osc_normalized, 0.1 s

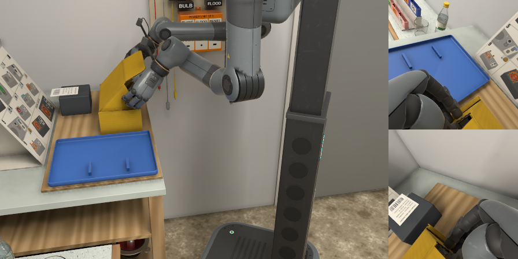R 586 -88 948, 16 77 -62, 76 -50 -42, 5, tips 16 34 123, 24 55 124, 6 57 124, -13 54 120. L 462 118 946, 76 -20 -62, 10 -90 42, 5, tips 16 -36 123, 24 -56 124, 6 -59 124, -14 -58 121. Base. Camera -193 1212 1490, 32 -82 -47, -94 -35 -1

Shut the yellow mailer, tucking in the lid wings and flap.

[-0.001, -0.001, 0.004, -0.003, -0.004, -0.004, 1.00, -0.004, -0.006, 0.000, 0.000, 0.000, 0.000, 0.000, 0.000, 0.000, 0.000, 0.000, 0.000, -0.003, -0.007, 0.000, 0.000, 0.000, 0.000, 1.00, 0.000, 0.000, 0.000, 0.000, 0.000, 0.000, 0.000, 0.000, 0.000, 0.000, 0.000, 0.000, 0.000, 0.000, 0.000]
